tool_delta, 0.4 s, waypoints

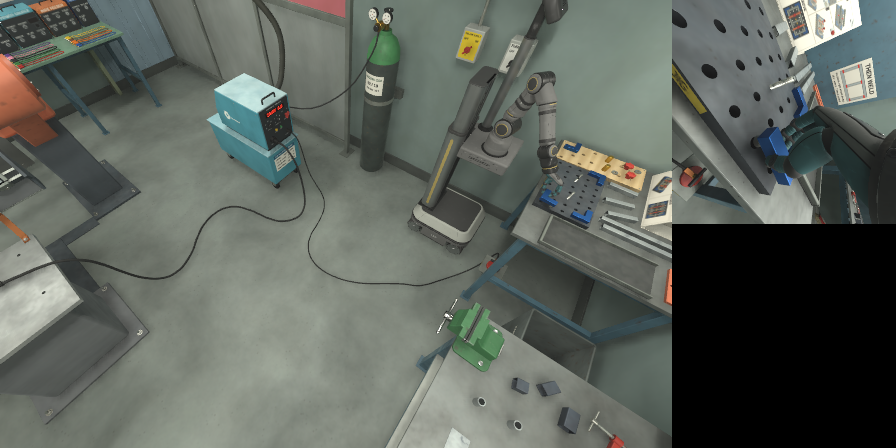R 1038 1091 915, -17 94 -29, 81 -3 -58, 18, tips 14 22 104, 17 54 106, 4 52 106. Base. Camera 1325, -1 83 56, 100 2 0

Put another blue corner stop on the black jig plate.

R503499509500500500485t501531487i500477490m500490496 B500500500
